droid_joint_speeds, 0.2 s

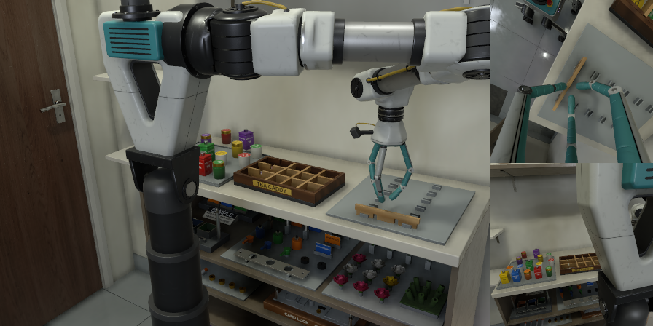R joints 95 74 -119 127 76 -70 57, 423 -353 78, 0 1 -100, 100 -3 0, 23, tips 0 -18 200, 16 9 199, -15 9 200. Torso joints 497. Base. Camera -679 -682 604, 77 53 -36, 55 -83 -4

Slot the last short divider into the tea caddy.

[-0.08, 0.04, -0.01, -0.02, -0.09, 0.05, -0.01, 0.87, 0.000, 0.000, 0.000, 0.000, 0.000, 0.000, 0.000, 0.000, 0.000, 0.001, 0.000, 0.000, 0.00]
